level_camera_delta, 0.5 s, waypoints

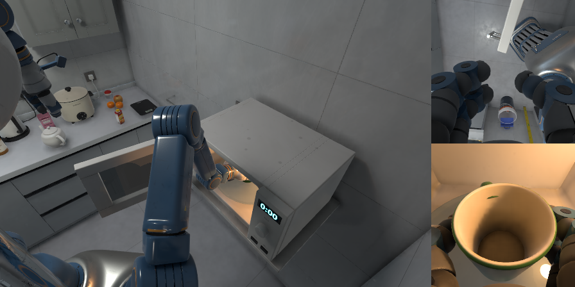R 142 687 661, 73 35 59, 63 0 -77, 70, tips 0 -46 116, 15 45 117, -15 46 117. L -420 313 505, 7 99 8, 78 0 -63, 23, tips 0 24 116, 15 -22 117, -15 -22 117. Camera 1866, 1 65 76, 100 -1 0

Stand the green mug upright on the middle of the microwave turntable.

R509513511501499499501t500499500i500501500m500501500 L499500500500500500501t500500500i500500500m500500500
